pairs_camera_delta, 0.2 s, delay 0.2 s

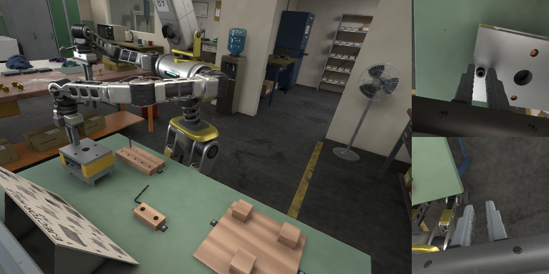R -573 -287 1057, -8 88 47, -82 -33 47, 17. L -513 15 840, -8 88 47, 84 32 -43, 17. Base. Camera 590, 9 -88 -47

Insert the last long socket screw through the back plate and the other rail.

R: position x=+0 y=+0 z=+0 | L: position x=+3 y=-18 z=-9 rotation rx=+0.2 ry=-2.3 rz=-1.2 | base forward=+0 left=+0 turn_left=+0.0
